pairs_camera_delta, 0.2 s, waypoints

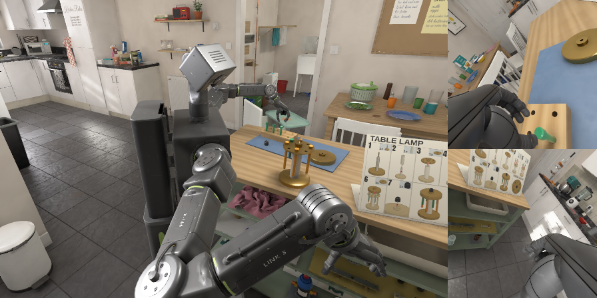R 257 244 511, 1 89 45, 99 -8 14, 81, tips 13 -10 103, 18 89 104, 3 90 105, -11 90 102, -24 88 86. L 345 -172 1464, 1 89 45, -100 2 -3, 25, tips 13 -21 105, 20 -58 105, 6 -58 105, -8 -34 55, -18 -33 50. Base. Camera 1476, -1 -89 -45

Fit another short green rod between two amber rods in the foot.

R: position x=+0 y=+0 z=+0 | L: position x=+0 y=+8 z=+7 rotation rx=+0.5 ry=-0.2 rz=-0.2 grip=-1 thumb thumb_x=+0 thumb_y=+0 thumb_z=+0 middle middle_x=+0 middle_y=+0 middle_z=+0 ring ring_x=+0 ring_y=+0 ring_z=+0 little little_x=+0 little_y=+0 little_z=+0 | base forward=+0 left=+0 turn_left=+0.0
